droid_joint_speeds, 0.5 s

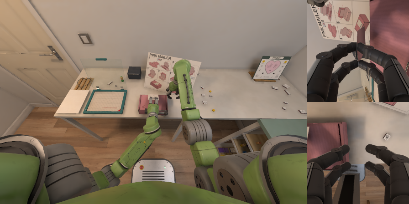R joints -7 -3 78 41 56 -144 155, 554 -145 148, 9 0 -100, -2 -100 0, 27, tips 19 -22 147, 18 22 147, -18 22 147, -18 -22 147. L joints -45 -16 11 117 -31 -69 61, 515 2 149, 95 -1 -31, -30 12 -94, 0, tips 18 4 146, 18 -8 146, -18 -4 146, -18 7 146. Torso joints 729. Base. Head 0 56. Camera 104 0 724, 56 0 -83, 0 -100 0

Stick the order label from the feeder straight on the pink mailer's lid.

[-0.32, 0.50, -0.24, -0.58, -0.24, 0.36, 0.06, 0.78, 0.000, 0.000, 0.000, 0.000, 0.000, 0.000, 0.000, 0.000, 0.000, 0.000, 0.000, 0.000, 0.05, 0.07, 0.00, 0.05, 0.51, -0.38, -0.15, 1.00, 0.000, 0.000, 0.000, 0.000, 0.000, 0.000, 0.000, 0.000, 0.000, 0.000, 0.000, 0.000, -0.003, 0.000, 0.000, 0.000, 0.00, 0.00]
